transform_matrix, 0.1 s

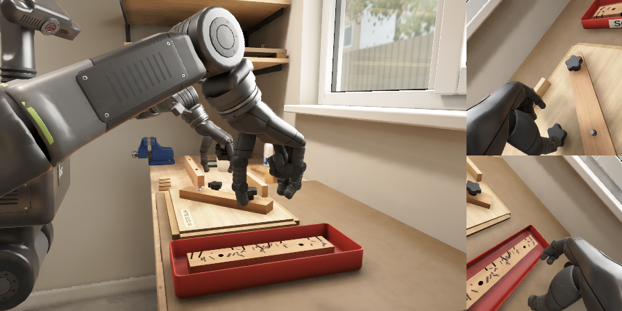R 404 -406 194, 0 0 -100, 98 20 0, 63, tips 15 8 124, 24 85 126, 6 85 125, -10 40 66, -21 39 59. L 471 24 134, 0 0 -100, -87 49 0, 34, tips 15 -13 124, 15 -80 125, 6 -44 74, -10 -41 66, -22 -39 60. Base. Camera 204 -804 332, 35 92 -18, 94 -35 0
right matrix: -0.198 0.980 0.000 0.404 0.980 0.198 0.004 -0.406 0.004 0.000 -1.000 0.194; gripper: 0.063; thumb: 0.015 0.008 0.124; index: 0.024 0.085 0.126; middle: 0.006 0.085 0.125; ring: -0.010 0.040 0.066; little: -0.021 0.039 0.059
left matrix: -0.492 -0.870 0.004 0.471 -0.870 0.492 0.000 0.024 -0.002 -0.003 -1.000 0.134; gripper: 0.034; thumb: 0.015 -0.013 0.124; index: 0.015 -0.080 0.125; middle: 0.006 -0.044 0.074; ring: -0.010 -0.041 0.066; little: -0.022 -0.039 0.060
base: 0.000 0.000 0.000

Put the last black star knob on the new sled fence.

right matrix: -0.199 0.980 -0.001 0.404 0.980 0.199 0.004 -0.406 0.004 0.000 -1.000 0.194; thumb: 0.015 0.008 0.125; index: 0.024 0.086 0.126; ring: -0.010 0.041 0.065
left matrix: -0.475 -0.880 0.004 0.467 -0.880 0.475 0.002 0.045 -0.003 -0.003 -1.000 0.133; gripper: 0.035; thumb: 0.016 -0.012 0.125; index: 0.015 -0.081 0.125; ring: -0.010 -0.041 0.065
